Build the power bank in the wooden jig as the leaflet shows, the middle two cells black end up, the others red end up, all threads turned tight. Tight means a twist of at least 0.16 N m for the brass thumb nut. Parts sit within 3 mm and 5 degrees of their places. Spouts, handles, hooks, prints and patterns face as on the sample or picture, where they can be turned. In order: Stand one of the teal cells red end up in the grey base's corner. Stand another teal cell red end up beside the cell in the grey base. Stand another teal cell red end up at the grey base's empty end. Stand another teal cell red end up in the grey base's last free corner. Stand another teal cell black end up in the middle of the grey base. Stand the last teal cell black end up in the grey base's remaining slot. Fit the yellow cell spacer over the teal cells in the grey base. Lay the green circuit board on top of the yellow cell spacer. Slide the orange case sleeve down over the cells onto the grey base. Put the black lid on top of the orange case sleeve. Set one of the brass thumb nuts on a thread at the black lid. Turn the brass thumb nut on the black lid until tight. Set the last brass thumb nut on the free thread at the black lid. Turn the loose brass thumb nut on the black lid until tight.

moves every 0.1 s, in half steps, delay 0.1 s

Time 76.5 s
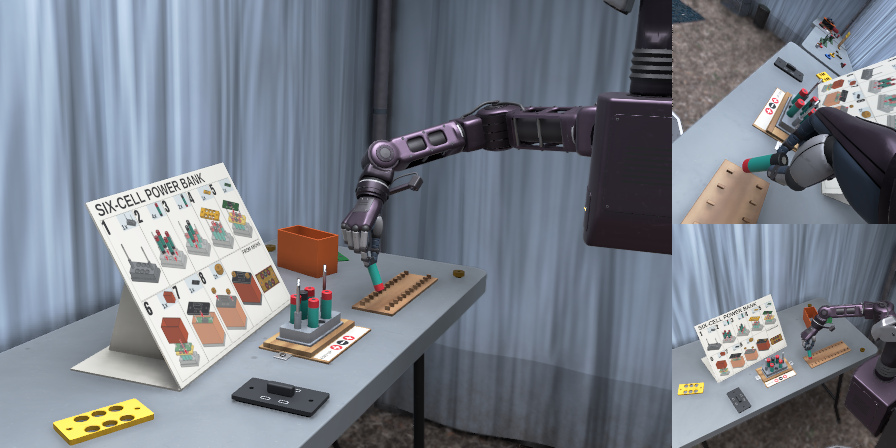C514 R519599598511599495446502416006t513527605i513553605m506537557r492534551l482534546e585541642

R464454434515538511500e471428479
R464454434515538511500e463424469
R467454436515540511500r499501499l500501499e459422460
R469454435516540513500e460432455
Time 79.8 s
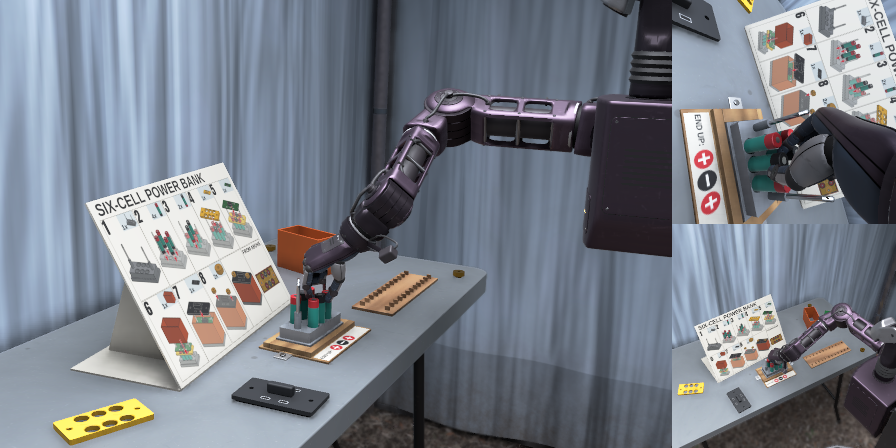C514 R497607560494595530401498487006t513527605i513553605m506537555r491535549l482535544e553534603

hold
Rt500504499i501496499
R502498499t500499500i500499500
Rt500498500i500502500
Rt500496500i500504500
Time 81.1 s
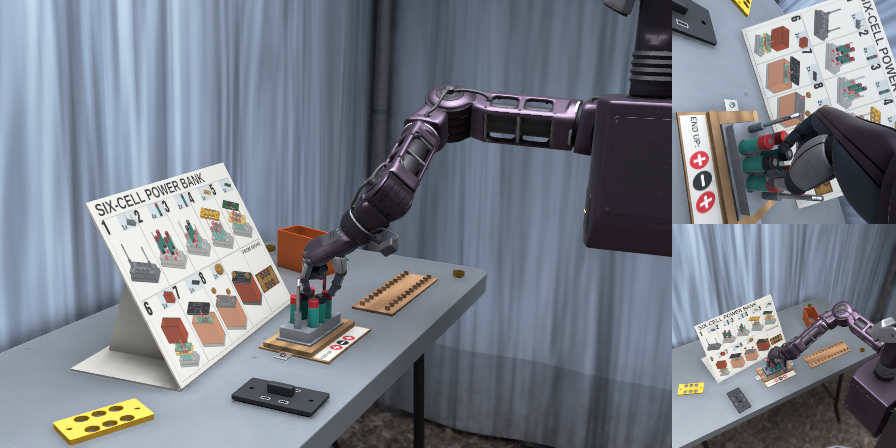C514 R497602560494595530401498487014t512521605i513558606m505537560r491534552l481534547e553531603

R501418497r500500502l500500501e508446503
R501426497r500500502l500500501e510446505
R501442497m500500501l501500501
R502466499l501500501
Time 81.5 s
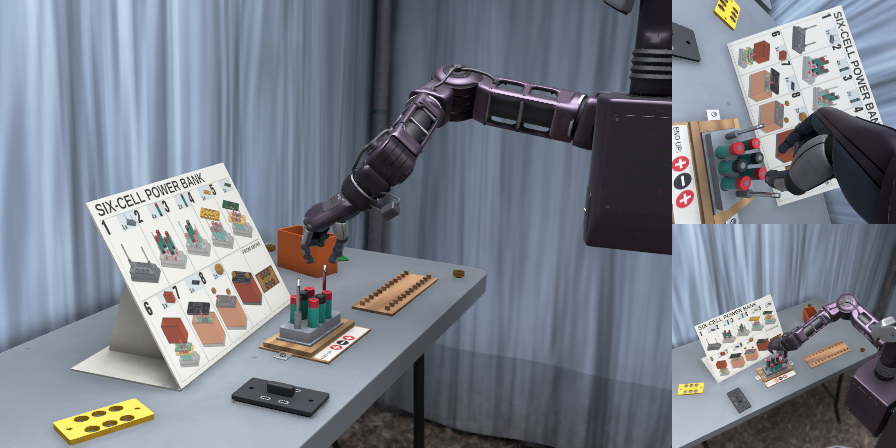C514 R497586560494595530401498487014t512521605i513558606m505536562r491534555l481534548e556520605

R500482500
R499494498
hold
Rl500499501
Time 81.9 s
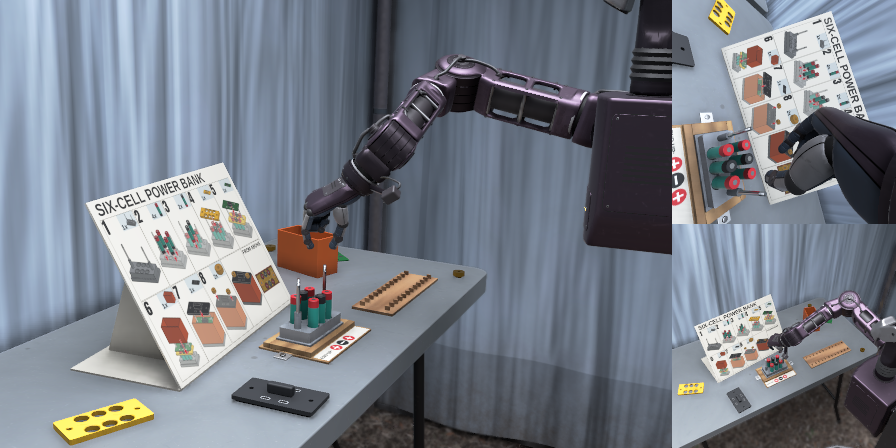C514 R497583560494595530401498487014t512521605i513558606m505536562r491534555l482534549e556519605

hold
hold
B501502501
B502509503
R501500497 B504519506
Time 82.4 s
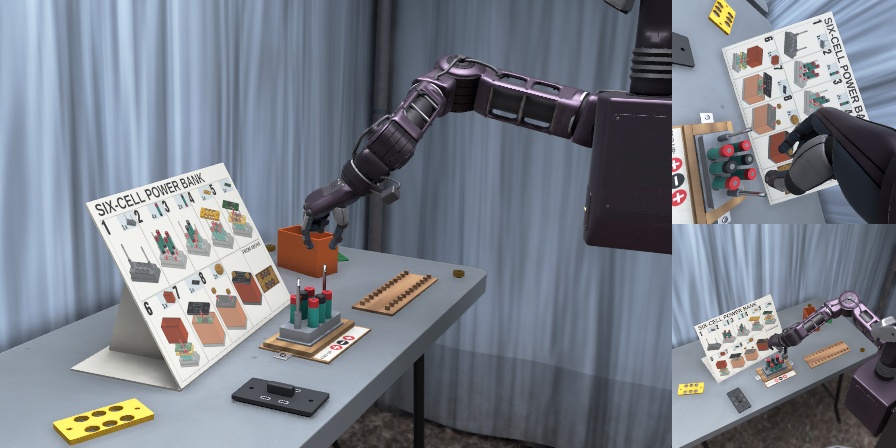C514 R496583560494595530401498487014t512521605i513558606m505536562r491534555l482533550e555519604

B506529509
B508538513
B509547515
B510554518
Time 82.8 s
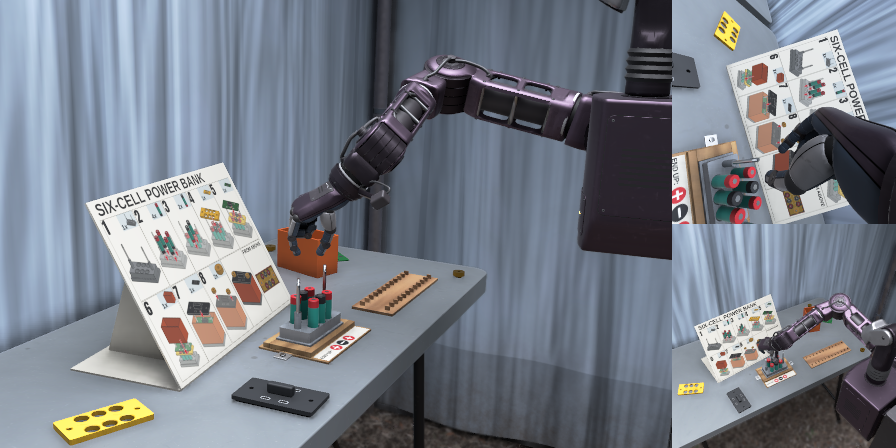C514 R489583544493595530401498484014t512521605i513558606m505536562r491534555l482533550e544519588

B512560520
B513565522
B513568522
B513569522
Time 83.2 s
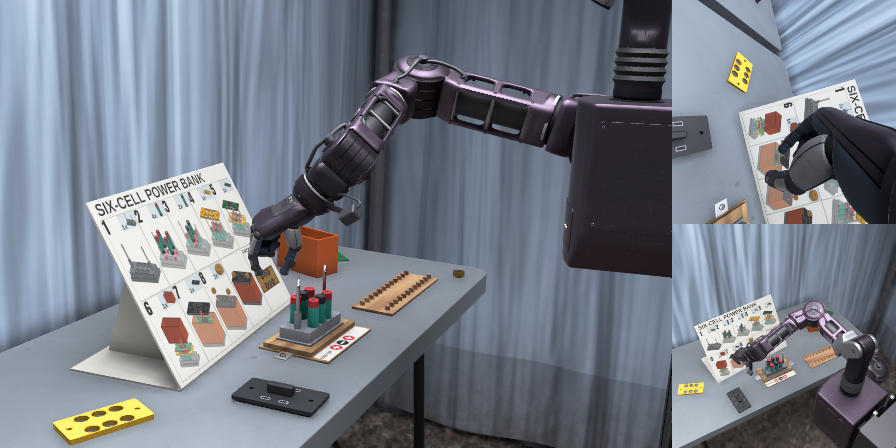C514 R477583518491595530402498479014t512521605i513558606m505536562r491534555l482533550e532519567

B513570523
B513569523
B513566522
B512561520
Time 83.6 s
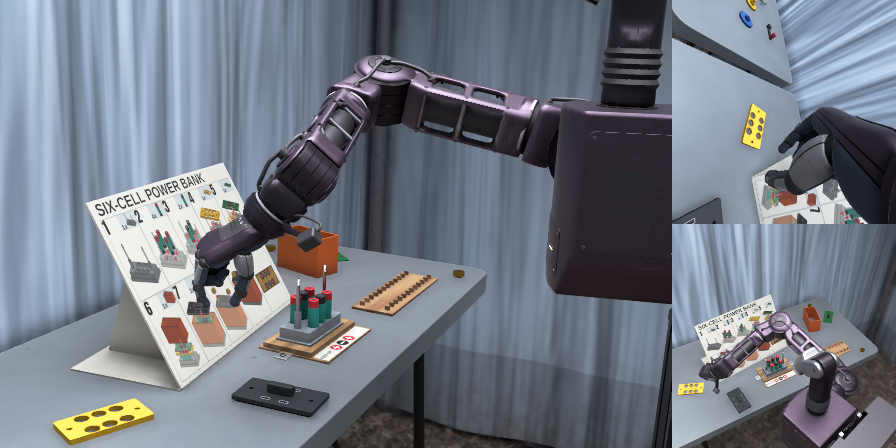C514 R463583482489595529404498472014t512521605i513558606m505536562r491534555l482533550e515519536

B511555518
B510549516
B508540514
B506532511
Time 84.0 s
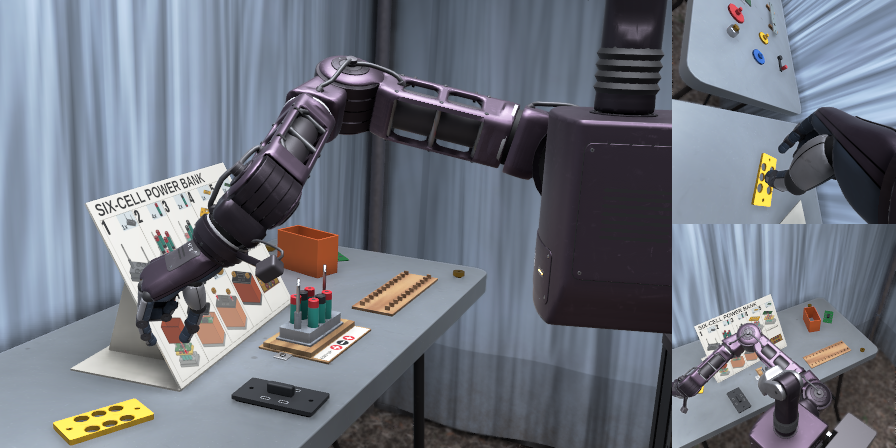C514 R454583452488595529406498467014t512521605i513558606m505536562r491534555l482533550e503519509

B504522507
B503512503
hold
hold
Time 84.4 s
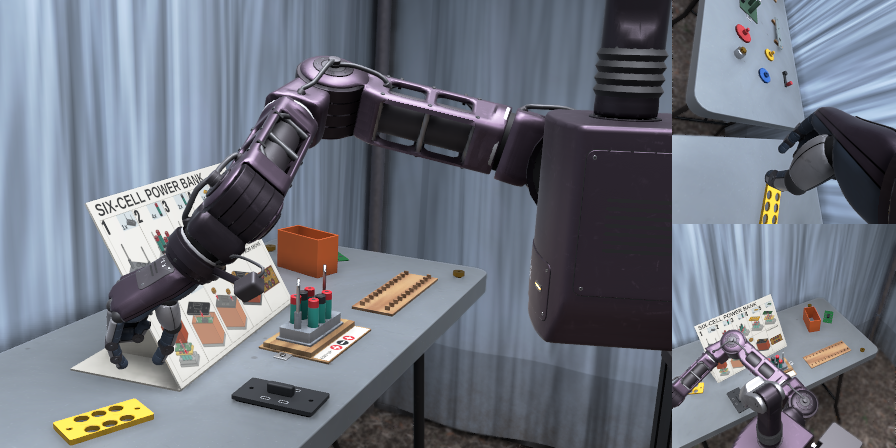C514 R450583439487595529406498465014t512521605i513558606m505536562r491534555l482533550e498518497

hold
hold
hold
hold
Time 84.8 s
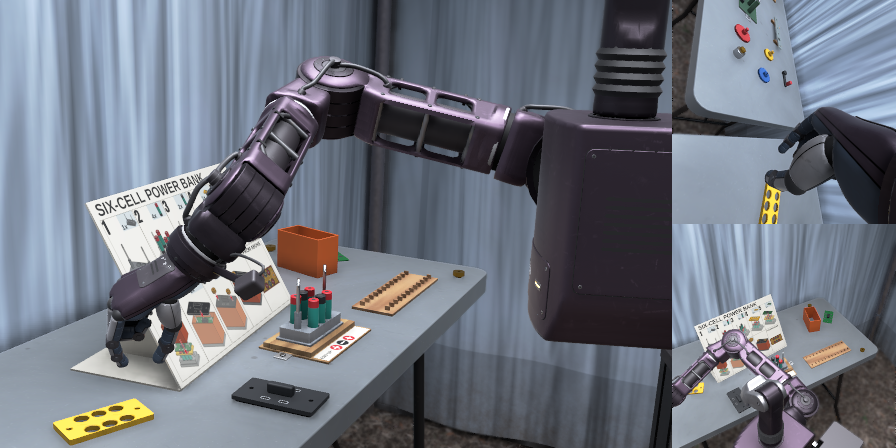C514 R450583440487595528406498465014t512521605i513558606m505536562r491534555l482533550e498519497

Rt500497501i500504501m500500504
Rt500487502i501515502m499503518
Rt500477500i504524500m498521535
Rt501474498i504524498m499542537
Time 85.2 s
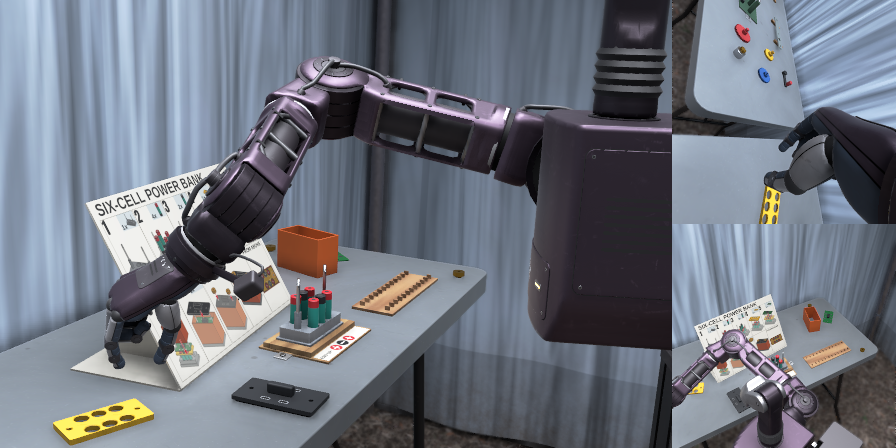C514 R450583440487595528406498465026t512513606i513568607m505537574r491534555l482533550e498519497

Rt501480497i505517497m501543524
Ri504508498m502532507
Ri503503499m501518500
hold
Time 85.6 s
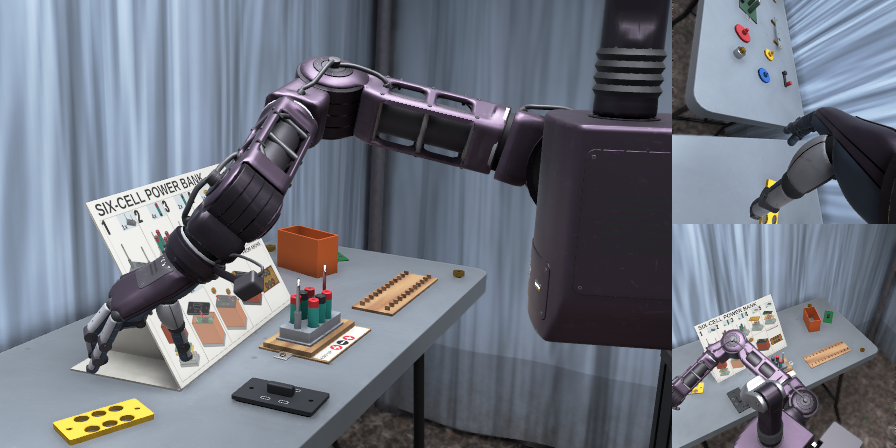C514 R450583440487595528406498465081t513491604i519588605m505581606r491534555l482533550e498519497

R502498499t499504501i500495501m500496500
R497496508498506501500i500495500m500495500
R490496519496516501500t500507501i500496500m500495500
R482510532493526503500i500500499m500498500
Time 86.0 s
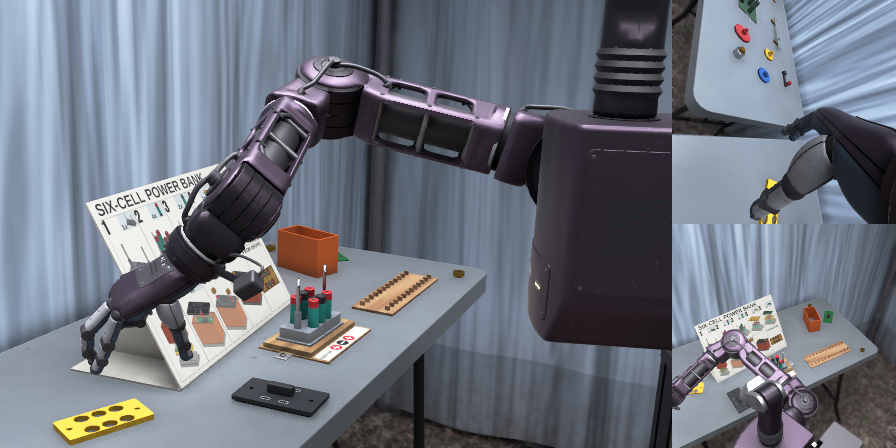C514 R450583441488595528406497467076t512493604i519581607m505584605r491534555l482533550e498519498

R478530543492534501500i501502498
R474542550490540502500
R472544551490542502500t500503500i500505498m500498500
R474542549489540504500t499500500i500502499m500499500
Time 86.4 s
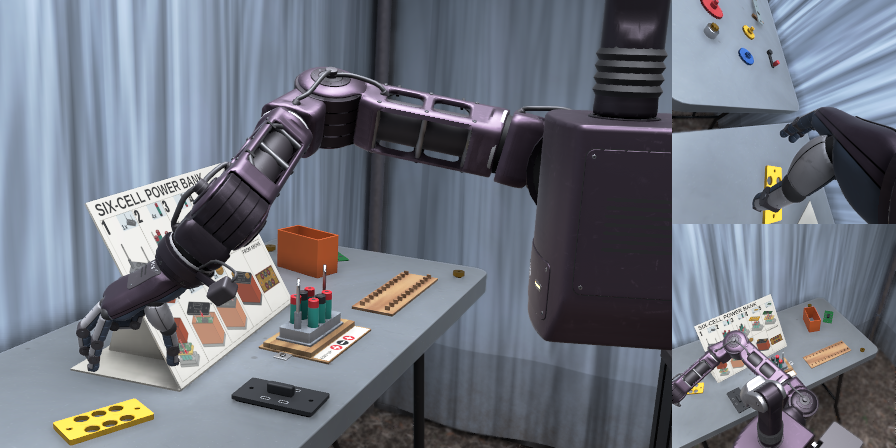C514 R446588448492597525401496486071t513497605i520581606m505582605r491534555l482533550e498523500

R474542549491540504500i500499500e498532507
R474544550490542502500t500498500i500498500e497534503
R474544549490542502500t500499500e499534503
R475542548489540504500e500534504
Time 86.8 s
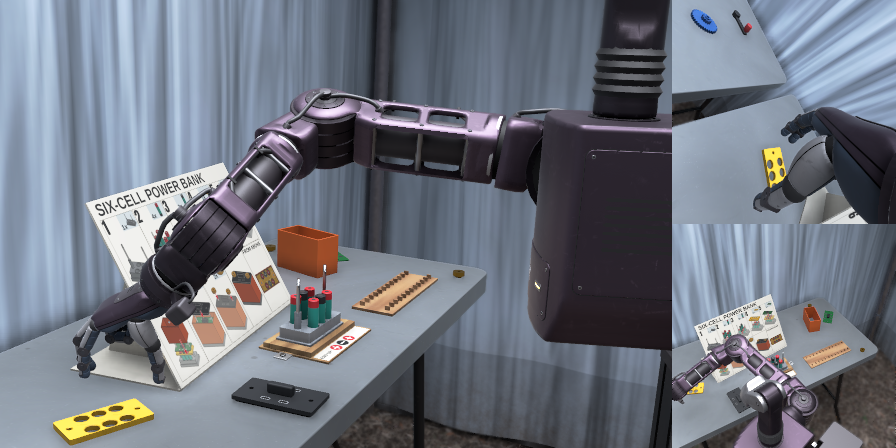C514 R440597459498598519402495517072t512497605i520582605m505581605r491534555l482533550e497531501

R475542548489540504500
R475540548491540504500
R475542548490540502500
R475542548490540502500
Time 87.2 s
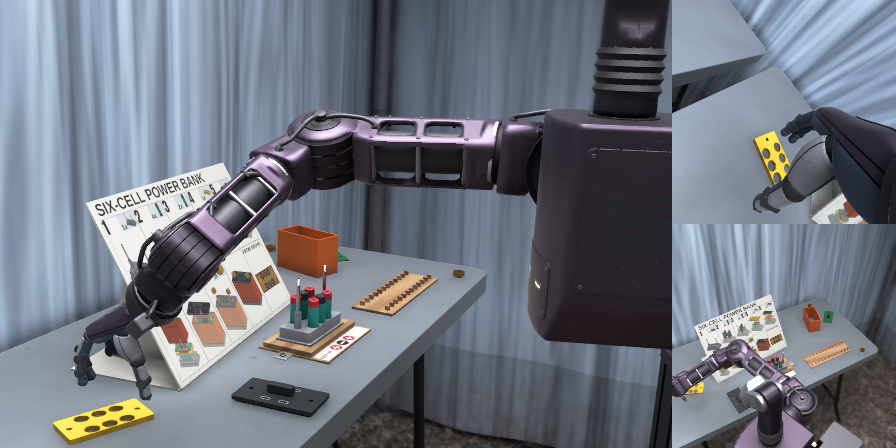C514 R435605468500599512410495543072t512497605i520582605m505581605r491534555l482533550e497539501

R475544548490540502500
R476544550491540504500
R475542548491538504500
R478536543491534504500
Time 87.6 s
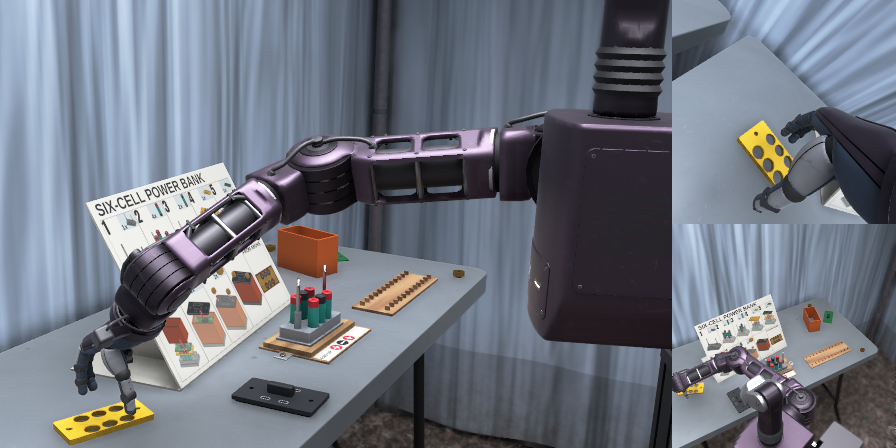C514 R430613476501600505422498563072t512497605i520582605m505581605r491534555l482533550e497545500

R482528532493526503500
R492516518496516501500
hold
hold
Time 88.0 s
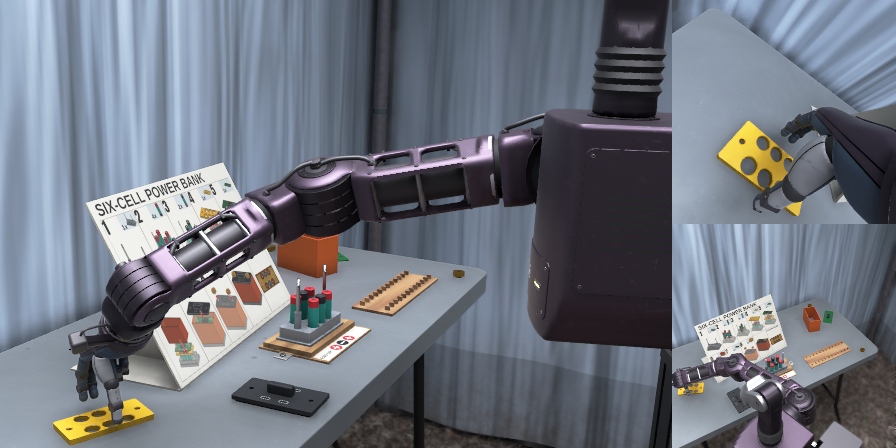C514 R427619483501600500436501577072t512497605i520582605m505581605r491534555l482533550e498551496

hold
hold
R499508498
R499518498
R501524497
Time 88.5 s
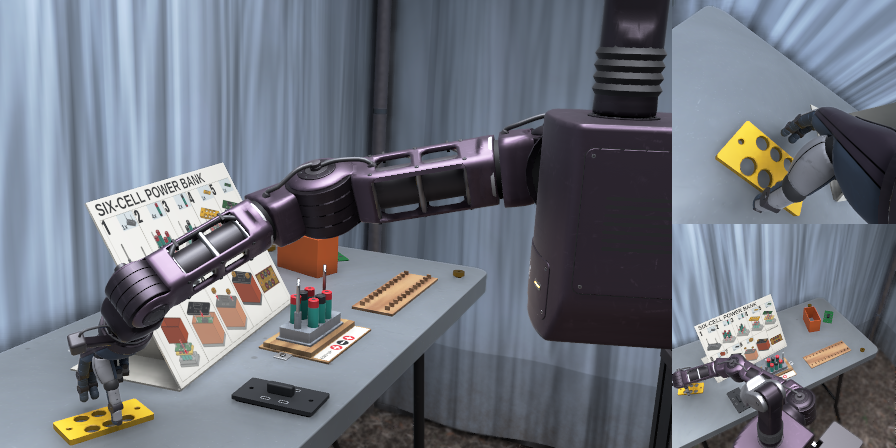C514 R426620483501600500436501577072t512497605i520582605m505581605r491534555l482533550e498552495

R501520497
R501512497
hold
Rm500501500
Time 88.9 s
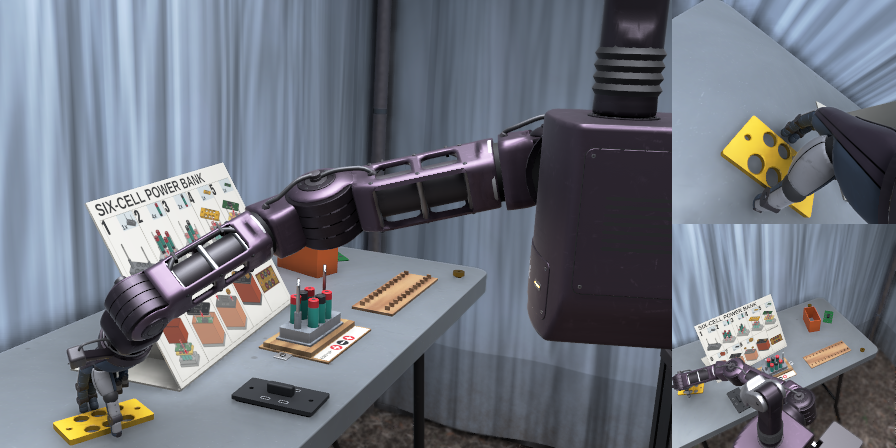C514 R426623483501600500436500577072t512497605i520582605m505581605r491534555l482533550e498554494

Rt500505500i500494500m500495500
hold
Ri500495500m500494500
Rt500504500i500494500m500494501
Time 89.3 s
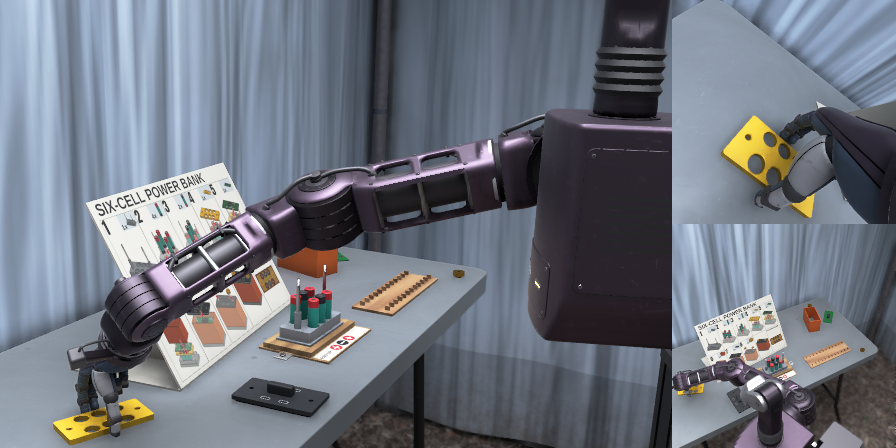C514 R426623483500600500436500577063t513502605i520576605m505578605r491534555l482533550e498554494

Rt500504500i500494500m500494501
Rt500504500i500494500
Rt500501500i500499500m500495500
Rt500499500m500495500
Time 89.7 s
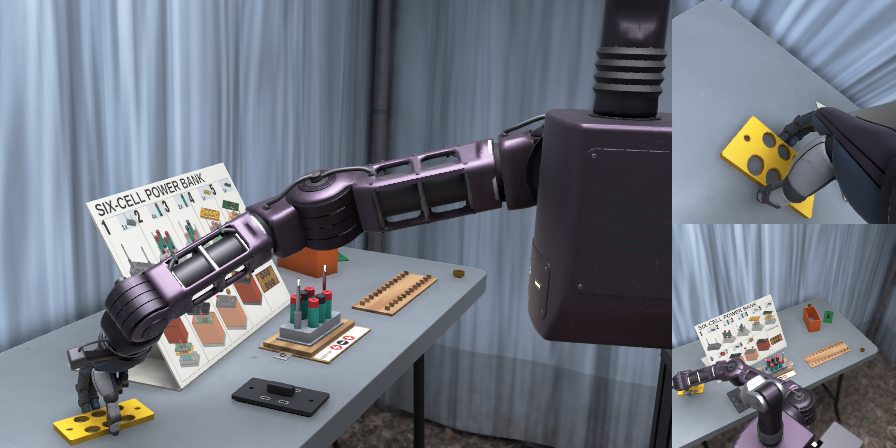C514 R426623483500600500436500577057t513504605i520572605m505575605r491534555l482533550e498554494

Rm500495500
Rm500495500
Rm500495500
Rm500495500
Rt500503500i500498500m500499500
Rt500510500i500495500m500497500r500500499l501500499
Rt501516500i500493500m500494499r500500497l501500498
Rt501516500i499493500m500493499
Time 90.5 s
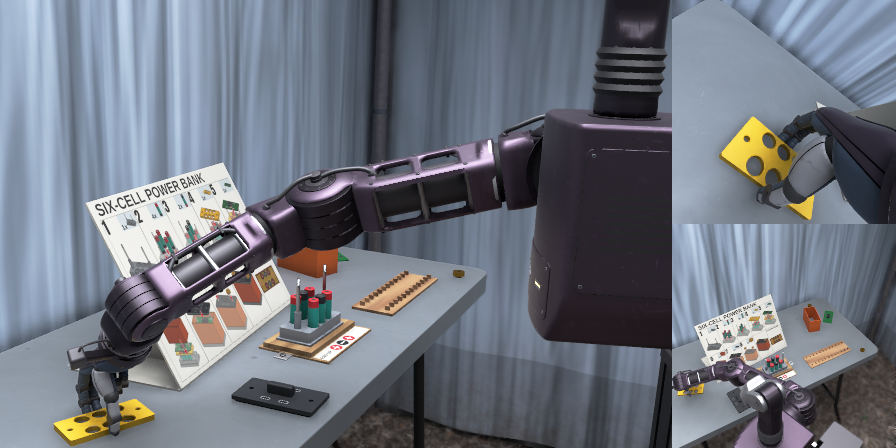C514 R426623483500600500436500577053t513505605i520571605m505571605r491534554l482533549e498554494

Rt501516499i499491500m500491499l501500498
Rr500500498l501500498
Rr500500498
R501502497500500500500r500500498l500500498
hold
Rr500500498l500500498
R502492499
